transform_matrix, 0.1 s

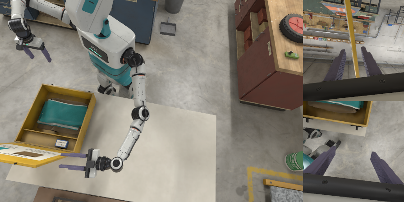R 367 -254 338, 0 0 -100, 47 -88 0, 96. L 695 312 362, 54 -84 -3, 80 53 -28, 42. Base. Camera 586 634 1330, -39 -17 -90, -60 79 11
right matrix: 0.880 0.474 -0.003 0.367 0.474 -0.880 0.001 -0.254 -0.002 -0.002 -1.000 0.338; gripper: 0.096
left matrix: -0.244 0.804 0.542 0.695 -0.129 0.528 -0.840 0.312 -0.961 -0.275 -0.025 0.362; gripper: 0.042
base: 0.000 0.000 0.000

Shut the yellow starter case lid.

right matrix: 0.881 0.474 -0.003 0.368 0.474 -0.881 0.001 -0.254 -0.002 -0.003 -1.000 0.338
left matrix: -0.246 0.809 0.535 0.703 -0.135 0.518 -0.845 0.297 -0.960 -0.280 -0.018 0.362
